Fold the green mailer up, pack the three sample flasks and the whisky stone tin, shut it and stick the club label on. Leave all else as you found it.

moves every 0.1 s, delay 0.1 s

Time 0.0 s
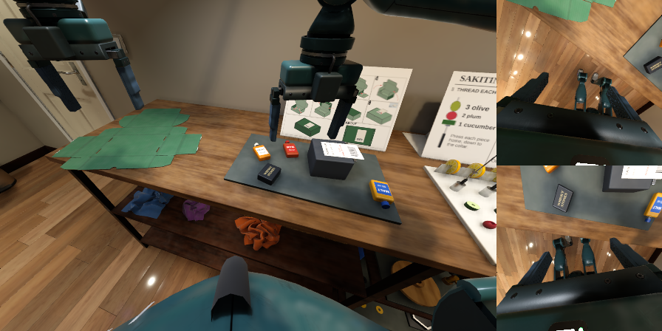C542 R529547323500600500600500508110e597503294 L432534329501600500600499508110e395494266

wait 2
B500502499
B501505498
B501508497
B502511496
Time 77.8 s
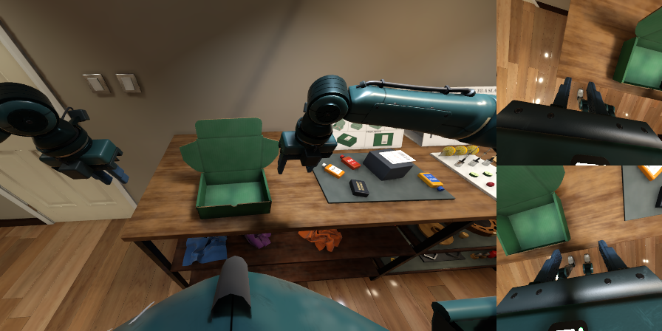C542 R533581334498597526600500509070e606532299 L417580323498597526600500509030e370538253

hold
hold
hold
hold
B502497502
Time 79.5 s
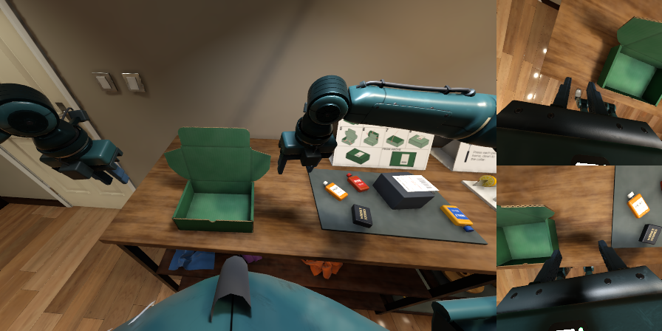C542 R533581334498597526600500509070e605531298 L416580323498597526600500509030e369538252

B506488508
B502495504
hold
hold
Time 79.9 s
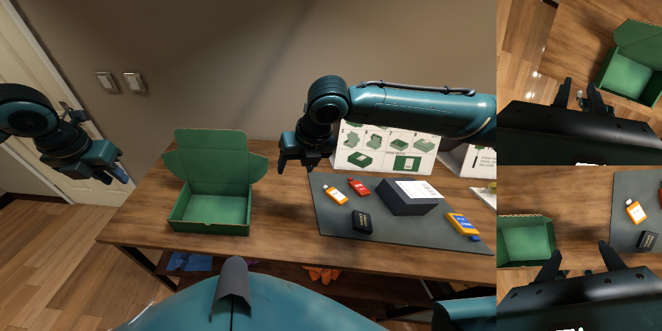C542 R533581334498597526600500509070e606531299 L416580323498597526600500509030e370538252

hold
hold
hold
hold
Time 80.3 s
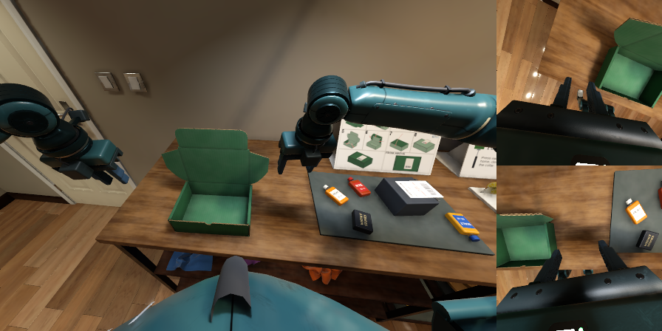C542 R533581334498597526600500509070e606531299 L416580323498597526600500509030e370538252

R517510505500496500497
R534520510499491500500
R541524511498490500500
R540524511499490500500
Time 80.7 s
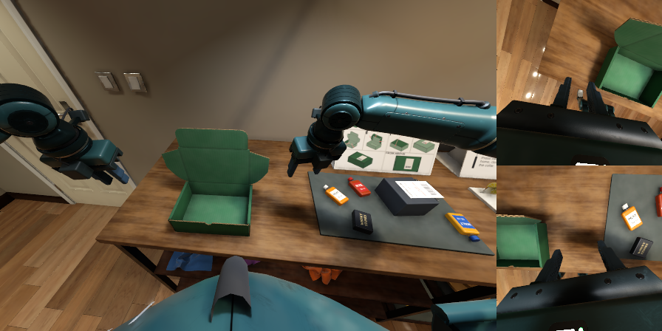C542 R542586337496597524598500518067e612534295 L416580323498597526600500509030e370538252

R538524511499490499500
R539523511499490499500
R540523512499490500500
R540523511499490500500e514506481
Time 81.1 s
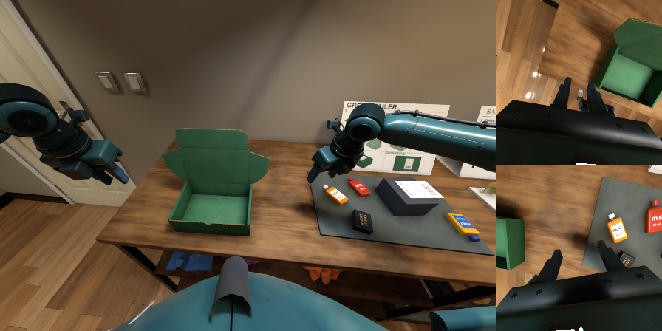C542 R560597342493597522595500532067e621540284 L416580323498597526600499509030e370538252

R539523511499490499500e510504484
R538523511499490499500e508503487
R537523511499490500500
R534520510500491500500
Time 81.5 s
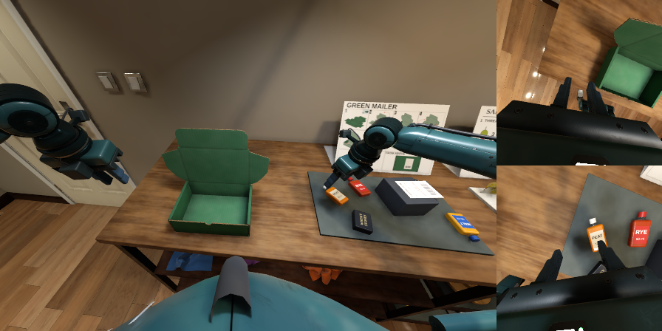C542 R577607347490598519589500547067e626542277 L416580323498597526600500509030e370538252

R522513506500494499500
R509505502
R502501501
hold
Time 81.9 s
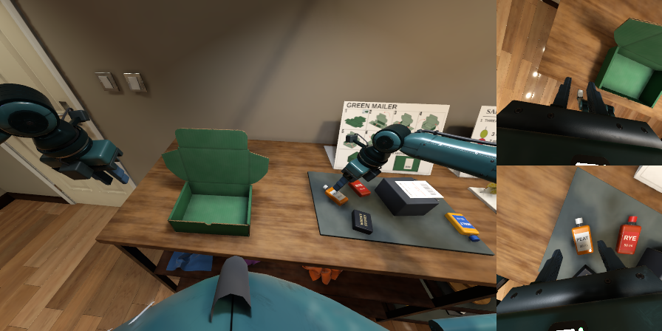C542 R585612349489598518585500553067e627544275 L416580323498597526600500509030e370538252

R500500500
hold
R500502500500500500496
R501514502500501500500
R503527504
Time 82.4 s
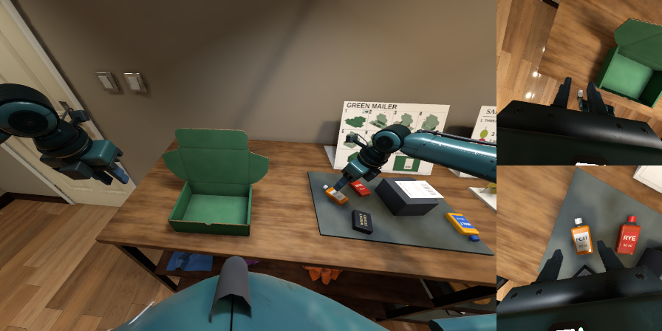C542 R585612349489598518585500553063e627544275 L416580323498597526600500509030e370538252

R502532504500501500500
R501530502
R500525501
R500520500
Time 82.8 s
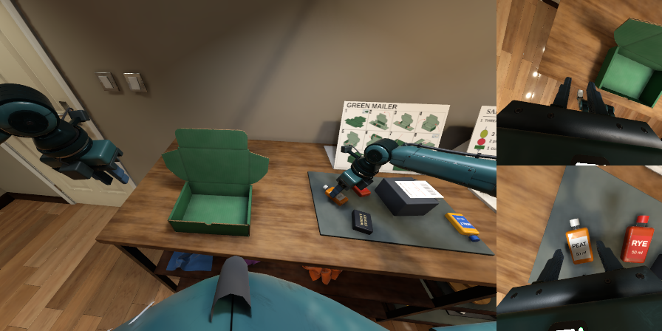C542 R586625350490598517586500552063e625548278 L416580323498597526600500509030e370538252

R500512500
hold
hold
R500499500500500500474
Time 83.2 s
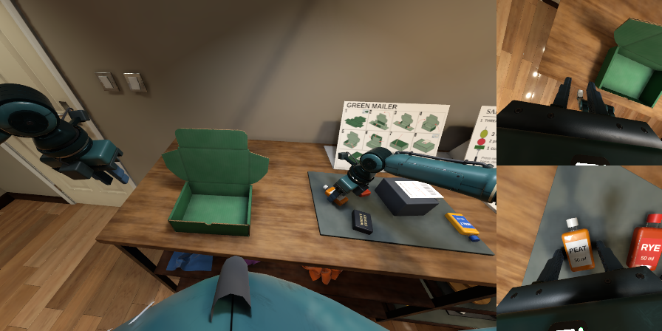C542 R586630351490598518586500552063e624550279 L416580323498597526600500509030e370538252

hold
hold
hold
hold
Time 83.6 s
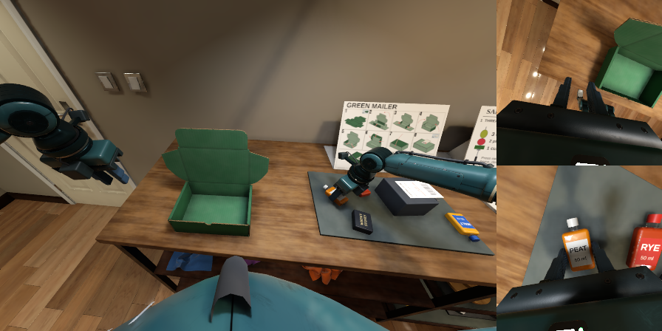C542 R586630351490598518586500552046e624550279 L416580323498597526600500509030e370538252

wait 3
R500478500
R498455499e506483493
R489449495500502500500
R478457490500503500500
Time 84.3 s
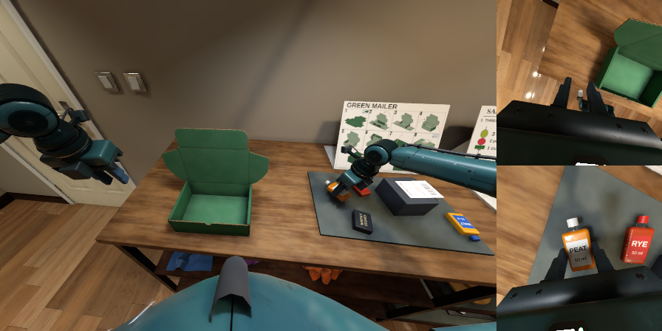C542 R585621350490598518586500552045e626546277 L416580323498597526600500509030e370538252

R465473486500505500500
R456487482500506500500
R452494480499506500500
R451495480500507501500
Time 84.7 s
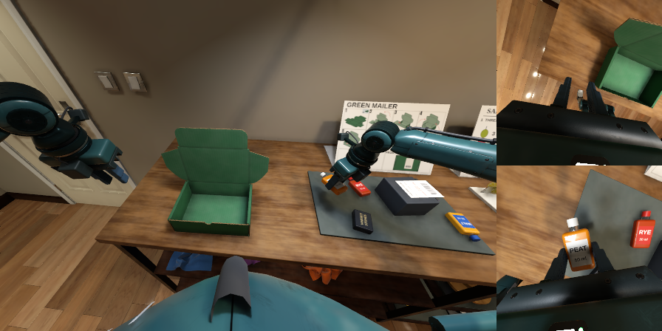C542 R571608344491598519589499545045e625543278 L416579323498597526600500509030e370538252

R451496479500507501500
R451497479500506500500e482497525
R451497479500506500500e478495528
R451496480500507500500
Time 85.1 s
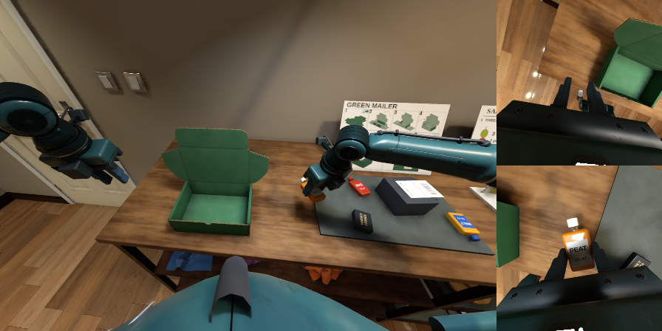C542 R550606335493598520593500536045e619543288 L416580323498597526600500509030e370538252

R451497482499507500500
R450497484499507501500
R449498488500507501500
R448499494500507501500
